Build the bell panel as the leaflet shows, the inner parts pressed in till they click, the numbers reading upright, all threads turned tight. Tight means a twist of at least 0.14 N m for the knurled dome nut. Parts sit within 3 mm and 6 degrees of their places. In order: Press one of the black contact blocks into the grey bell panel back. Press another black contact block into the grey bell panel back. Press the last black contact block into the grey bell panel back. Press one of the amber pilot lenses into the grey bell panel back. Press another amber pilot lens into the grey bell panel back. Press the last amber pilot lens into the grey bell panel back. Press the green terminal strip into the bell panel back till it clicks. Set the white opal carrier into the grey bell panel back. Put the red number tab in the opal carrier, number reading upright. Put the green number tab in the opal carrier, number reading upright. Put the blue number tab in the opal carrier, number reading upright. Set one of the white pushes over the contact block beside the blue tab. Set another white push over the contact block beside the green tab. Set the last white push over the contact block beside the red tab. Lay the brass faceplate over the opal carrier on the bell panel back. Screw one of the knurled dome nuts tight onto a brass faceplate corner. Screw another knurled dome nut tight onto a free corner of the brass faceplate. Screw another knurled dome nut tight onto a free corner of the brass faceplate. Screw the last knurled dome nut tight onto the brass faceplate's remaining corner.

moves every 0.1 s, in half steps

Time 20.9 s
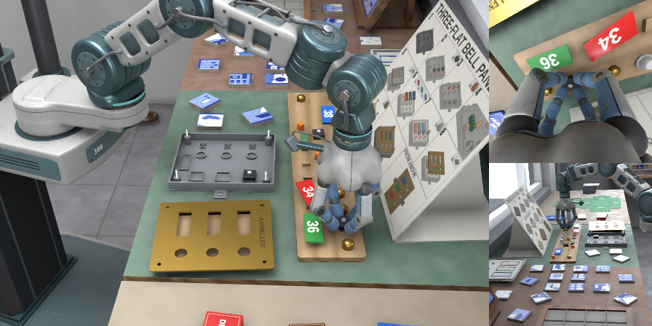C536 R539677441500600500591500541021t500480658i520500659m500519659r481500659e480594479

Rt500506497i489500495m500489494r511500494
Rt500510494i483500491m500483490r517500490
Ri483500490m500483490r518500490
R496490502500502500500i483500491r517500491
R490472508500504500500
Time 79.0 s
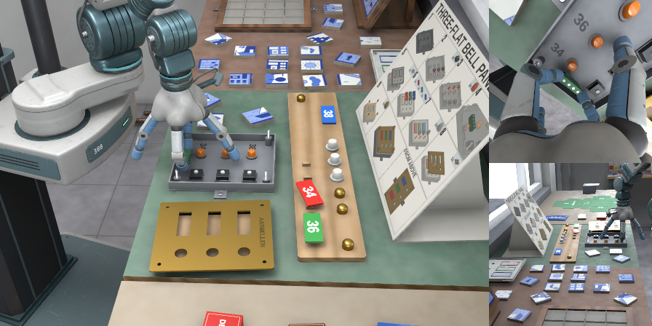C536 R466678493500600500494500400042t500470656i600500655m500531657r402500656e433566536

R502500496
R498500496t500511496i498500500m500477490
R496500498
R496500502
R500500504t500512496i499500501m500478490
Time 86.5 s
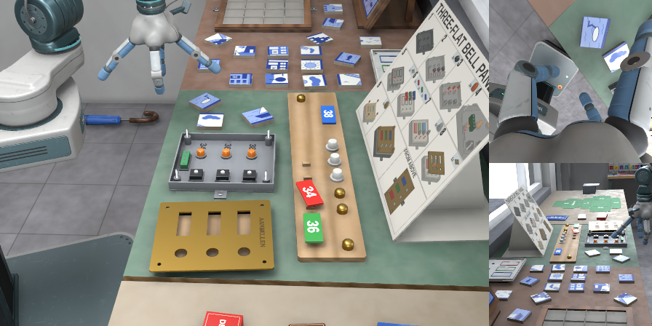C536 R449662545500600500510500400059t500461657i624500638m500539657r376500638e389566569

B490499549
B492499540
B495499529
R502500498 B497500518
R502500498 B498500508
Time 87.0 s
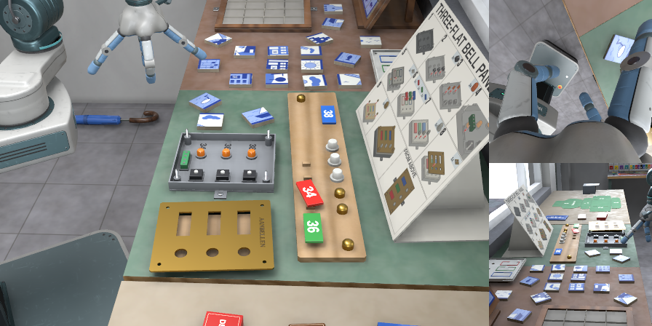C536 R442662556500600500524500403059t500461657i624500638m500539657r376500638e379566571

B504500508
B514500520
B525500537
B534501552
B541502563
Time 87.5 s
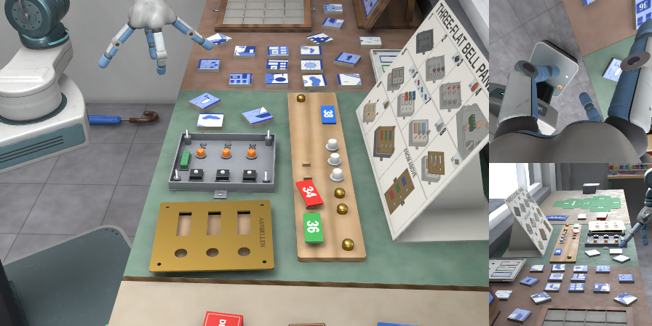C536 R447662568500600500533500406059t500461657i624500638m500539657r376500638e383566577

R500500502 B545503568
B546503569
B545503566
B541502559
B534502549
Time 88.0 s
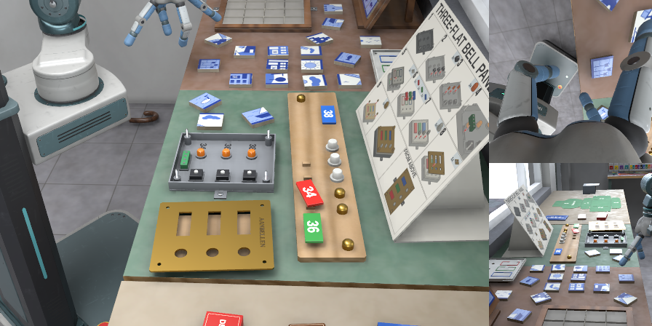C536 R454662603500600500556500417059t500461657i624500638m500539657r376500638e389566595

B524501536
B513501519
R500500498 B504500502
B501500490
R500500498 B502500480
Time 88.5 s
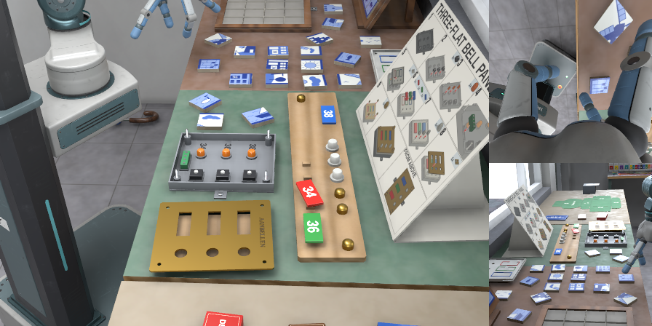C536 R454662612500600500561500421059t500461657i624500638m500539657r376500638e391566601

B504500471
R502500498 B506500462
R502500498 B507500454
B508500446
B509500439
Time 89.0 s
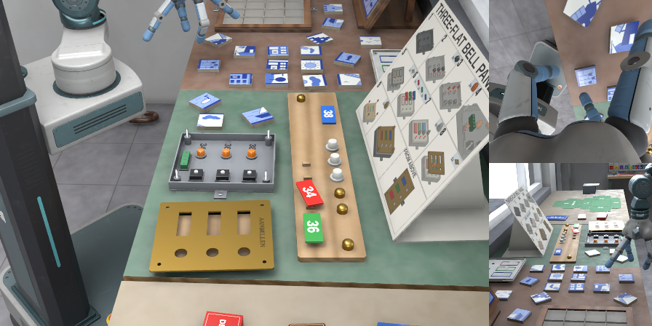C536 R466662604500600500548500412059t500461657i624500638m500539657r376500638e401566602

B510500433
B510500428
B511500424
B511499422
R502500500500502500500 B511499420
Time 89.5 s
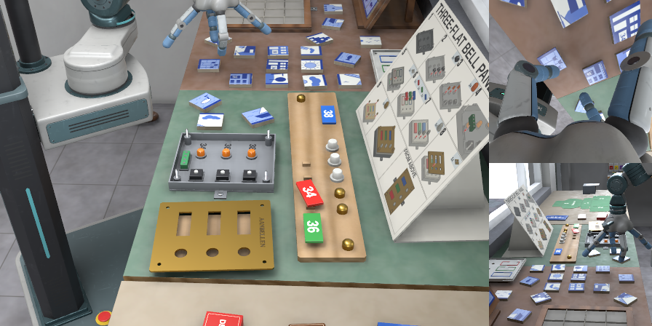C536 R482662585500600500522500402059t500461657i624500638m500539657r376500638e420566601

B512499421
R500500498 B512499423
B511499425
B510499429
B509499435
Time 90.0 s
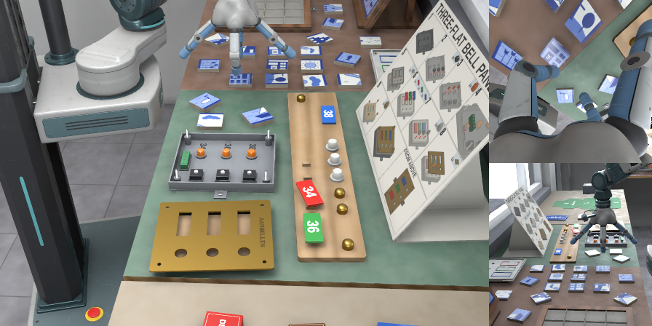C536 R493663561500600500492500400059t500461657i624500638m500539657r376500638e439566595

B509500441
B508500448
B506500456
R500500502 B505500465
B504500475
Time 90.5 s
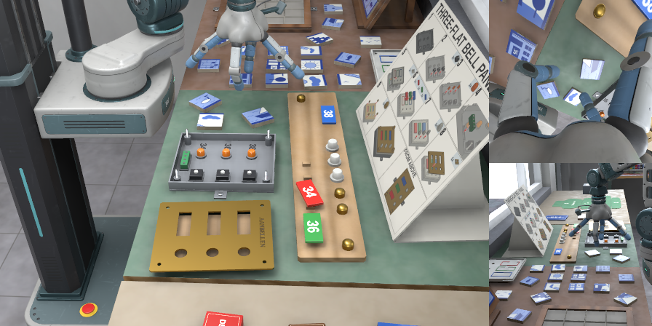C536 R497663544500600500473500404059t500461657i624500638m500539657r376500638e449566588

R500500502500498500500 B503500485
hold
hold
hold
R514500506500492500500t500504500m500496500 B500500500
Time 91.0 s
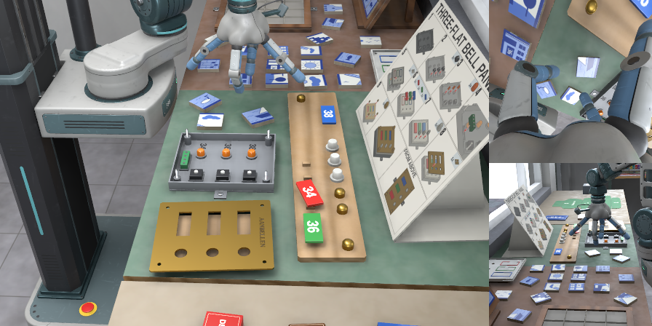C536 R497663542500600500471500404059t500461657i624500638m500539657r376500638e451566587

R532500512500482500500
R562500523500466500500t500504500
R588500533500452500500t500504500m500496500
R608500543500442500500t500502500m500499500
R618500547500436498500t500510497i499500501m500485495r501500501
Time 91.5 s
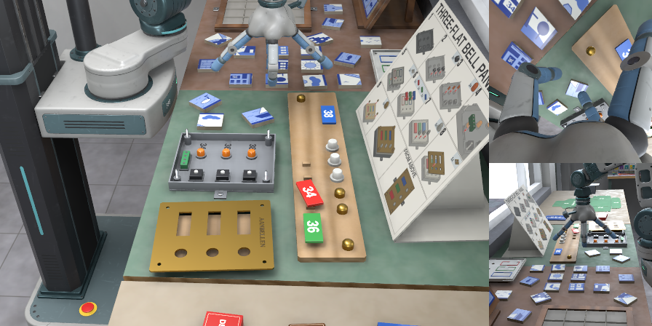C536 R515662549499600500506500400049t500466657i624500638m500534657r376500638e459567582

R622500547500434498500t500502500i500500499m500498500r499500500
R622500547502432498500t500514494i498500502m500478491r501500501
R622502547502432498500t500497501i500500499m500503502r499500500
R622502547500432498500t500496502m500505503
R622504547500434498500
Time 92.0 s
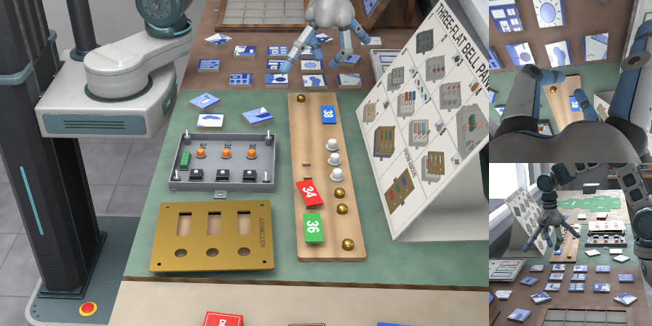C536 R547663562499600500563500422035t500471656i624500638m500525655r376500638e482573578

R622506547502434498500
R622516545502432498500e598560497
R622524545502432498500
R614530543500438498500m500501500
R602530535500446496500
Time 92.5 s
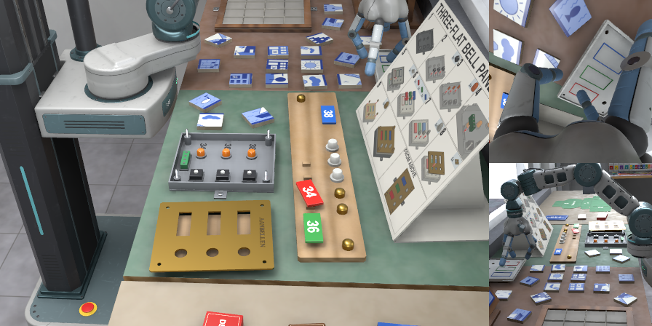C536 R579667575498600499596501473044t500468658i624500638m500531658r376500638e509590578

R574522527502460496500
R546512516502474498500
R522506504
R508504500
R500502500500500498500
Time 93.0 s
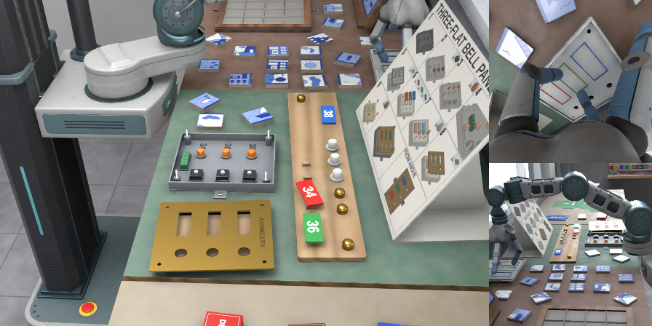C536 R590671580499600500600501494044t500468658i624500638m500531658r376500638e519600576

hold
hold
hold
R504506496
R506512496
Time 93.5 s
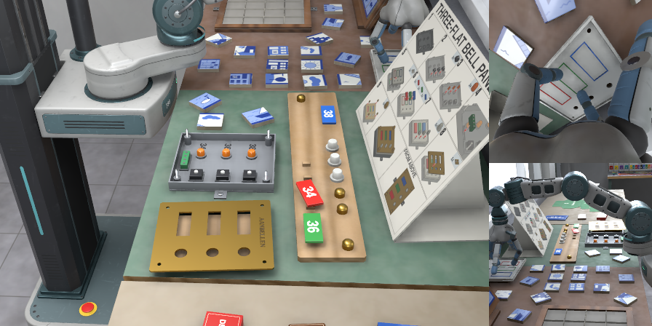C536 R591672579500600500600500494044t500468658i624500638m500531658r376500638e519600577

R506518496
R502518498
R500514500
R500510500
hold
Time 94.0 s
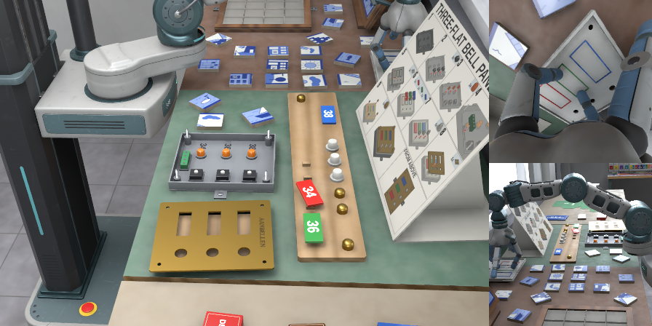C536 R591675579500600500600500494044t500468658i624500638m500531657r376500638e520601576

R496504500
R490504500
R482502502
R476502502
R474502502
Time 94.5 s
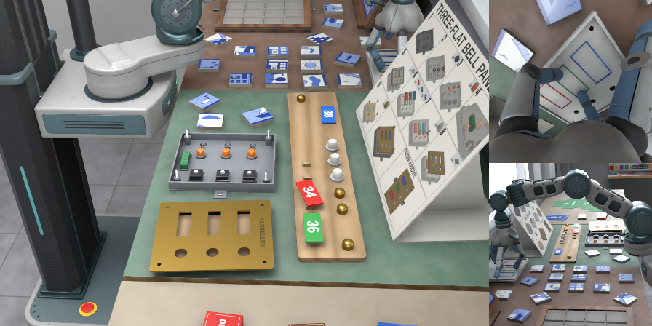C536 R587675579500600500600499494044t500469657i624500638m500532658r376500638e517598577

R472502502
R474504502
R480502502
R488502500
R494500500
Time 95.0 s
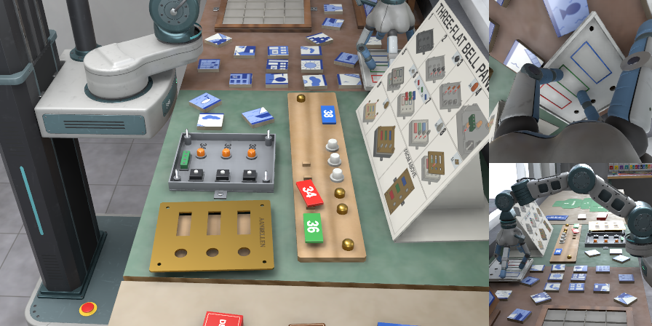C536 R583675580500600500600499494044t500469657i624500638m500532658r376500638e512593579

R498496498
R500486498t500498501
R502476498
R502482500t500500499
Rt500501500
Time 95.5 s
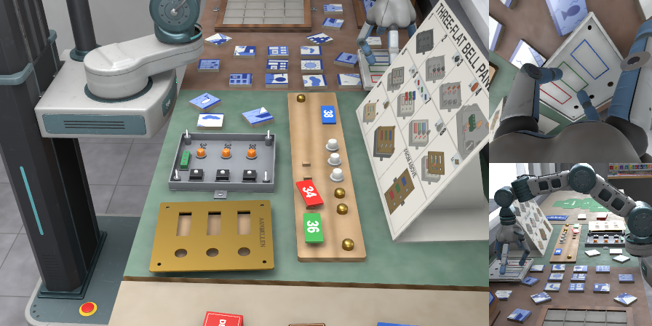C536 R583672579500600500600500494045t500468657i624500638m500532658r376500638e512592578

hold
hold
R502498500500480500500t500494500m500506500
R506494500500456500500t500489500m500511500
R512494498500428500500e508508496
R514496496502406500500e512510490
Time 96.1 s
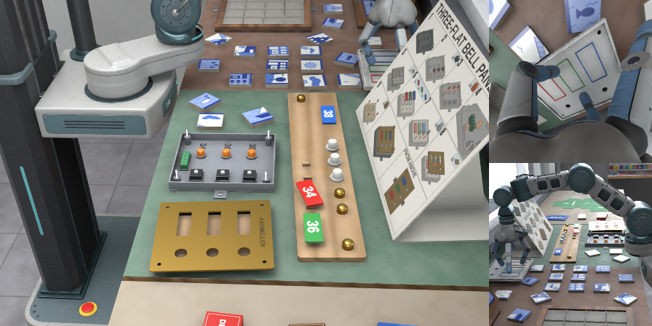C536 R584671579500600500597500524062t500459658i624500638m500540658r376500638e513593578

R516498500502394500500e514510490
R518498498500390500500
R516500498500390500500
R516500498500394500500
R514498498500416498500
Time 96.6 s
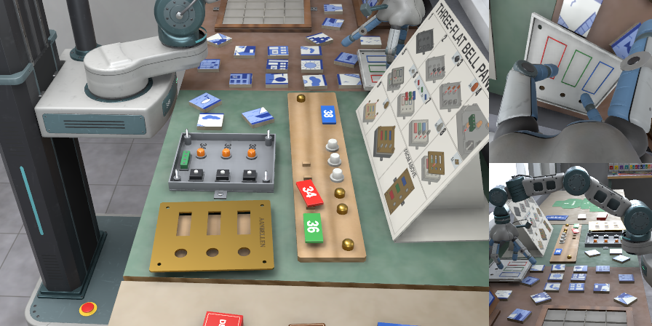C536 R589671579500600500532500595066t500458658i624500638m500543658r376500638e517596574

R508500500500444500500
R504500500500472500500
hold
R500500500
hold
hold
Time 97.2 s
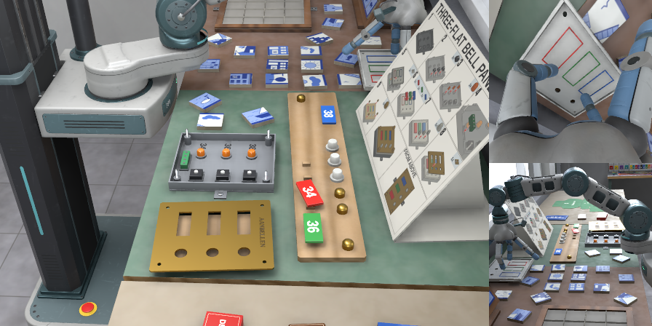C536 R590671579500600500506500600066t500458658i624500638m500543658r376500638e519596574

R498508502
R498514502
R498518502
R500518502
R500516502
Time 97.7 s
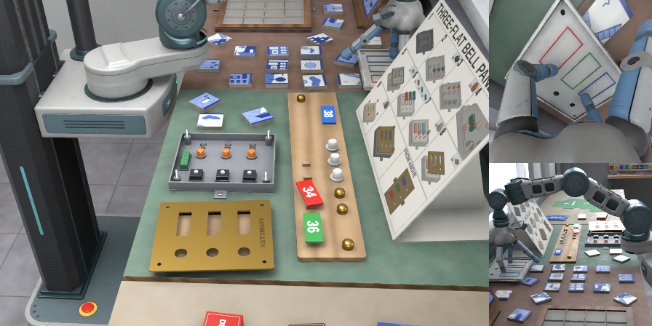C536 R589674579500600500506500600066t500458658i624500638m500543658r376500638e519597574

R500510500
R500506500
hold
hold
R500504500t500506500m500495500
hold
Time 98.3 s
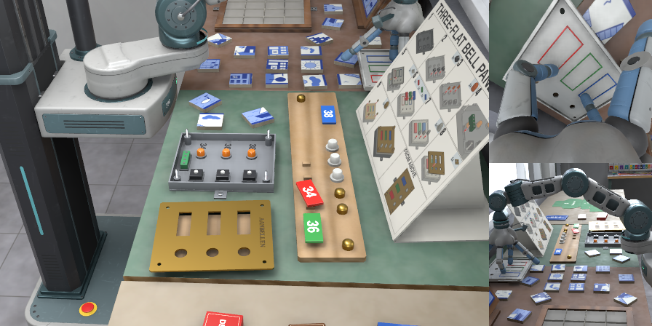C536 R589675579500600500507500600065t500458658i624500638m500542658r376500638e519597574

Rm500495500
Rt500506500m500495500
Rt500506500m500495500
Rt500506500m500494500
Rt500503500m500494500
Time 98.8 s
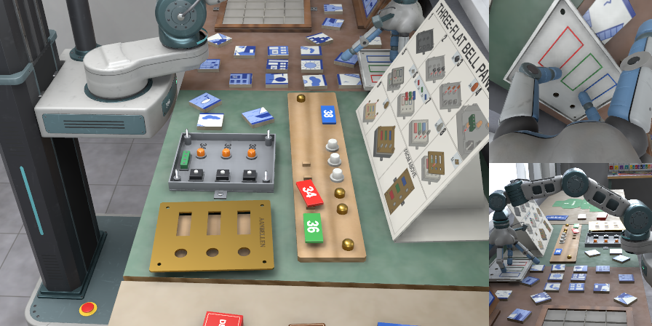C536 R589675579500600500507500600051t500466658i624500638m500536658r376500638e519597574

Rt500502499m500499499
Rt500508497i499500501m500490496r502500501
Rt500514494i495500504m500481492r505500504
Rt500519492i493500506m500474489r507500506
Ri493500506r507500505
R500500502i493500505r507500505
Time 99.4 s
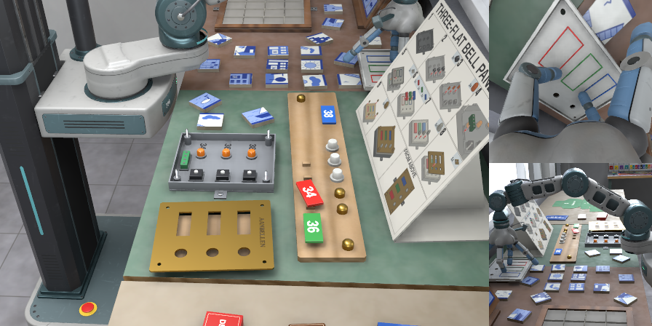C536 R589675579500600500507500600051t500466657i618500643m500535657r382500643e519597574

R500490502i493500505r507500505
R494472502t500518493i493500505r507500505
R482454500500504500500i493500505r507500505
R464454500500510500500i493500505r507500505
R442470501500514500500i493500504r507500504
